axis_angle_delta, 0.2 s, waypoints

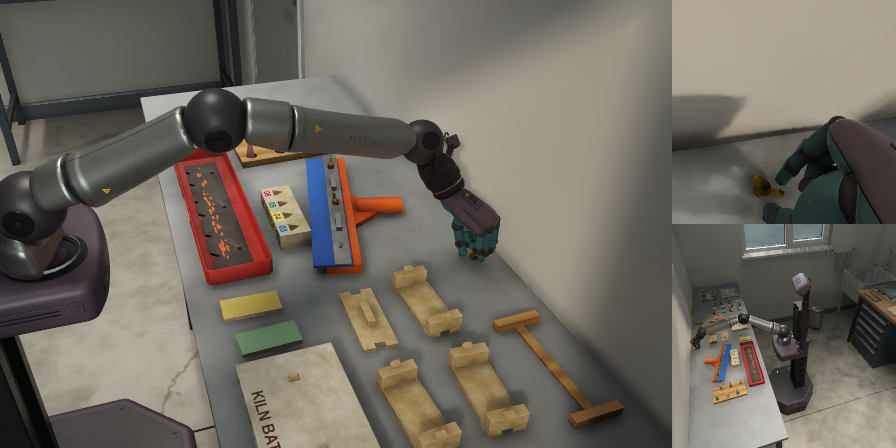R 800 -180 870, 0 0 -100, 71 -70 0, 8, tips 15 30 124, 15 63 125, 6 44 74, -10 40 66, -21 39 60. Base. Camera 250 -1001 1578, 27 78 -56, 95 -32 1

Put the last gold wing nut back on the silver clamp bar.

position: 0.0 0.0 0.0; gripper: 0.4; thumb: 0.0 0.5 0.0; index: 0.1 -0.5 0.0; middle: 0.0 0.0 0.0; ring: 0.0 0.0 0.0; little: 0.0 0.0 0.0
base: 0.0 0.0 0.0
